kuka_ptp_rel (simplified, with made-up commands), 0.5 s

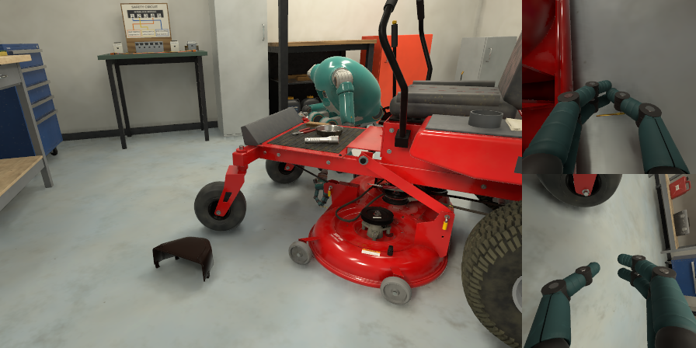R joints 5 16 -16 136 2 -35 21, 402 -125 290, 75 35 -57, 64 -15 75, 25, tips 0 -22 145, 12 20 146, -12 20 146. L joints 42 30 20 52 -16 -33 128, 458 630 40, 30 57 -77, 53 -77 -36, 0, tips 0 4 144, 12 -4 146, -12 -4 146. Torso joints 6. Base. Camera 1206 2274 947, -22 -90 -37, -97 24 -3

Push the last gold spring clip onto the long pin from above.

L: PTP_REL {A1 1.62, A2 -0.47, A3 0.27, A4 -3.46, A5 -2.33, A6 1.99, A7 1.39}
